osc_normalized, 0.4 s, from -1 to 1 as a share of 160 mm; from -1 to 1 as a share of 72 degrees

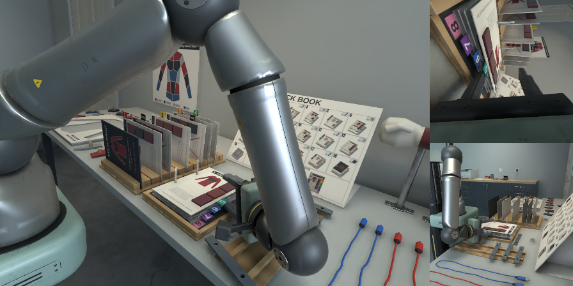R 402 -208 66, 39 91 -17, 0 18 98, 62. Camera 12 -493 349, 71 62 -33, 68 -73 8

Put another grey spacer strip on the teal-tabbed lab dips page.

[0.001, -0.040, -0.003, 0.000, 0.000, 0.000, -0.13]
